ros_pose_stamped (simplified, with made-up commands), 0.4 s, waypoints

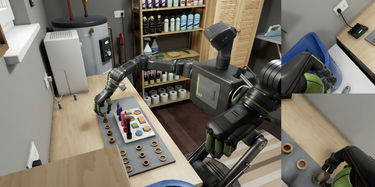R 629 -215 69, 0 0 -100, 99 12 0, 21, tips 15 28 124, 24 64 126, 6 65 125, -10 40 66, -21 39 60. L 478 420 304, 0 1 -100, -98 19 0, 0, tips 15 -41 123, 24 -49 125, 6 -50 125, -10 -41 61, -22 -40 55. Camera 786 659 674, -34 -80 -49, -91 41 -3
right_pose: {position: {x: 0.6295, y: -0.2150, z: 0.0692}, orientation: {x: 0.665, y: 0.747, z: 0.000, w: 0.000}}
right_gripper: {position: 0.0213}
right_thumb: {thumb_x: 0.0149, thumb_y: 0.0278, thumb_z: 0.1241}
right_index: {index_x: 0.0241, index_y: 0.0637, index_z: 0.1256}
right_middle: {middle_x: 0.0064, middle_y: 0.0646, middle_z: 0.1251}
right_ring: {ring_x: -0.0097, ring_y: 0.0403, ring_z: 0.0658}
right_little: {little_x: -0.0215, little_y: 0.0388, little_z: 0.0596}
left_pose: {position: {x: 0.4780, y: 0.4199, z: 0.3043}, orientation: {x: -0.636, y: 0.772, z: 0.003, w: 0.006}}
left_gripper: {position: 0.0000}
left_thumb: {thumb_x: 0.0147, thumb_y: -0.0413, thumb_z: 0.1233}
left_index: {index_x: 0.0239, index_y: -0.0491, index_z: 0.1250}
left_middle: {middle_x: 0.0060, middle_y: -0.0501, middle_z: 0.1250}
left_ring: {ring_x: -0.0096, ring_y: -0.0414, ring_z: 0.0606}
left_little: {little_x: -0.0216, little_y: -0.0398, little_z: 0.0551}

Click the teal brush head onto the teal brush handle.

right_pose: {position: {x: 0.6292, y: -0.2152, z: 0.0696}, orientation: {x: 0.665, y: 0.747, z: 0.000, w: 0.001}}
right_gripper: {position: 0.0018}
right_thumb: {thumb_x: 0.0148, thumb_y: 0.0316, thumb_z: 0.1233}
right_index: {index_x: 0.0233, index_y: 0.0585, index_z: 0.1248}
right_middle: {middle_x: 0.0065, middle_y: 0.0607, middle_z: 0.1244}
right_ring: {ring_x: -0.0098, ring_y: 0.0402, ring_z: 0.0653}
right_little: {little_x: -0.0213, little_y: 0.0387, little_z: 0.0596}
left_pose: {position: {x: 0.4778, y: 0.4202, z: 0.3044}, orientation: {x: -0.636, y: 0.772, z: 0.004, w: 0.006}}
left_thumb: {thumb_x: 0.0161, thumb_y: -0.0437, thumb_z: 0.1225}
left_index: {index_x: 0.0233, index_y: -0.0485, index_z: 0.1244}
left_middle: {middle_x: 0.0057, middle_y: -0.0488, middle_z: 0.1242}
left_ring: {ring_x: -0.0097, ring_y: -0.0415, ring_z: 0.0606}
left_little: {little_x: -0.0212, little_y: -0.0403, little_z: 0.0547}
